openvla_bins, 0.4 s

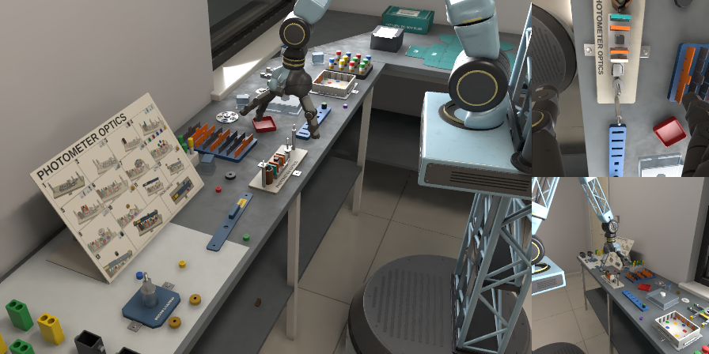R 60 -155 1520, -8 82 57, -90 -31 32, 152, tips 0 -89 177, 30 125 157, 0 89 179, -30 124 157. Base. Camera 888, -1 -82 -58

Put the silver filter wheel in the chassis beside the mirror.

123 125 134 128 129 129 255 128 128 128 128 128 128 128 128 128 128 128 128 128 128 128
